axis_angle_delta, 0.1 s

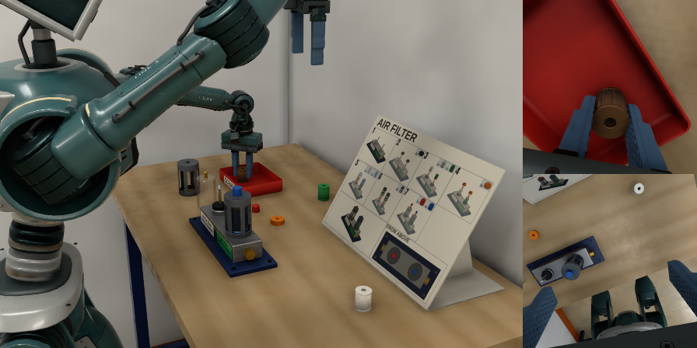R 479 -27 477, 0 0 -100, 0 -100 0, 110. L 466 554 31, 0 0 -100, -80 60 0, 29. Base. Camera 156 -1096 674, 20 91 -36, 98 -22 -1

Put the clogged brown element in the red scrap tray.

right position: 0.0 0.0 0.0
left position: 0.0 0.0 0.0; gripper: 4.5
base: 0.0 0.0 0.0
